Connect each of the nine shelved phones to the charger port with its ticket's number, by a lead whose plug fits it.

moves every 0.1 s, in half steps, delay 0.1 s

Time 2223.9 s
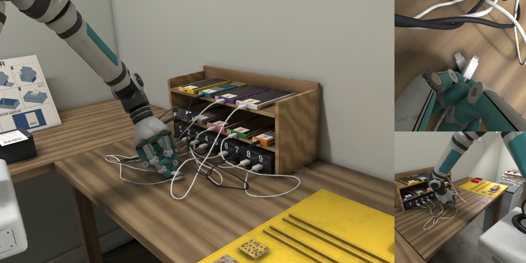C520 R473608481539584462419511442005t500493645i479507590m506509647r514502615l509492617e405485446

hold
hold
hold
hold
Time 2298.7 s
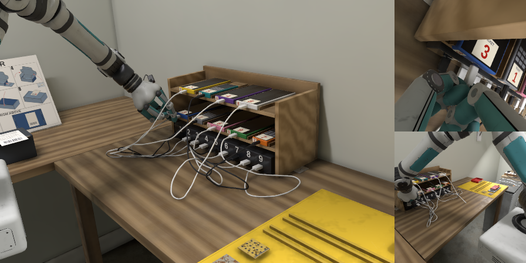C520 R471594545564577509532484407003t500499638i479507590m504514648r512504615l508493616e399491460

hold
Rt500501499r499495496l502505495
R503498502t500500499
R503496499
R501496498t500502498
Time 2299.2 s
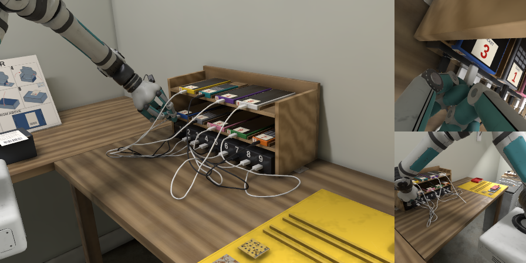C520 R471594545564577509532484407003t500499638i479507590m504514648r512504615l508493616e399490460

R498496499t500503498
R498498499t500505498
hold
hold
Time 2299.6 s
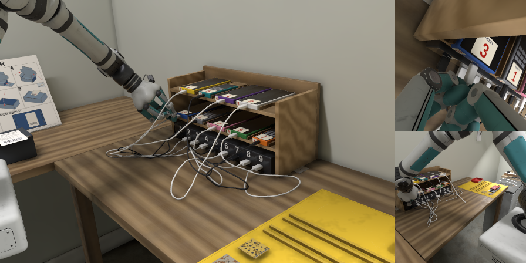C520 R471594545564577509532485407003t500498639i479507590m504513648r512504615l508493616e399490460

Rt500495501m502502500
Rt500495502
Rm505500501
R499496497t500495501m506500500
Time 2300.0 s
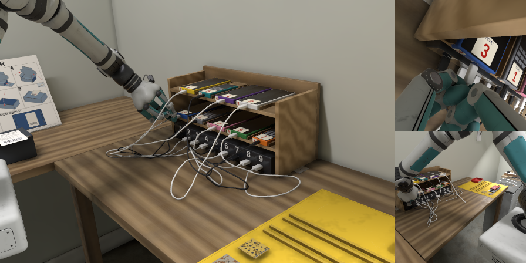C520 R471594545564577509532485407006t500495640i479507590m504515647r512504615l508493616e399490460

Rt500495501
Rt500495501m506500500
Rt500495501m504500500
Rt500495501m502502500
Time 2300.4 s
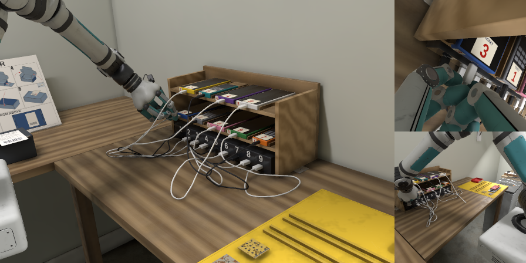C520 R471593545564577510532485407012t500489642i479507590m510515648r512504615l508493616e399490459

Rt500495501m500503500
Rt500495501m500504500
Rt500495501m501503500
R499498497t500495501m502502500
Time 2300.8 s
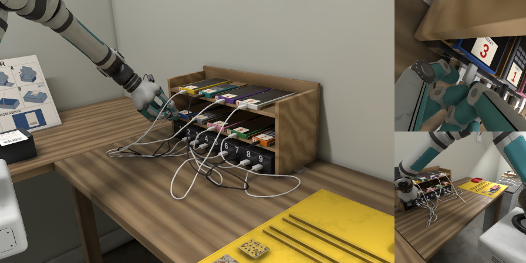C520 R471593545564577510532485407017t500484643i479507590m511518648r512504615l508493616e399490459

Rt500485501m505505499r497485487l507512485
R498494495503500502500t500484500
R498488492508498507500t500489499
R497482489513498510500t500498497r497485487
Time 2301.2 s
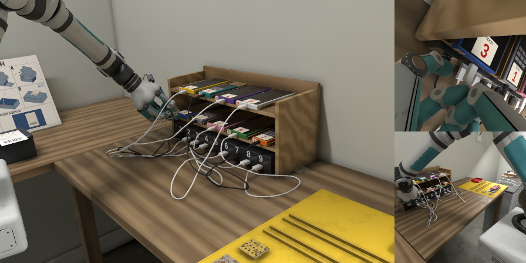C520 R471593544563577511533487406032t500468644i479507590m515522646r512503614l508493616e399489457

R495478488518498512500t500503496
R495478488519498515500
R496478486517498514500t500502498
R497482489514498512500t500501499
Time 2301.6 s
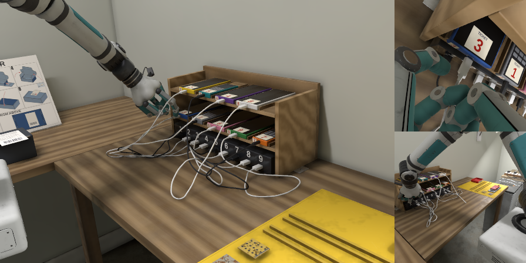C520 R470590543556581521535500406032t500469640i479507590m516523646r512503614l508493616e398485452

R498488492510498510500
R498492495
hold
hold
